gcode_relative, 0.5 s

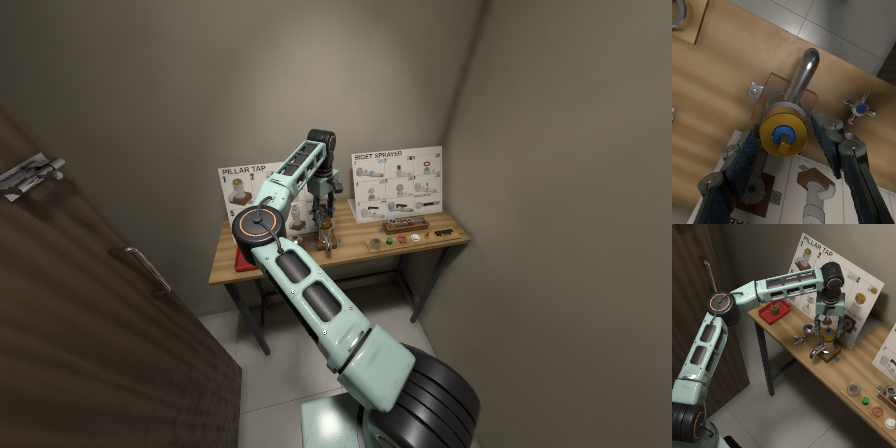R 634 33 139, 0 1 -100, -65 76 1, 60. Base. Camera 2 119 672, 73 -15 -67, -20 -98 0

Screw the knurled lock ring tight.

G91 G1 X0.1 Y0.2 Z-0.7 A-0.3 B-0.3 C59.3 S60.4
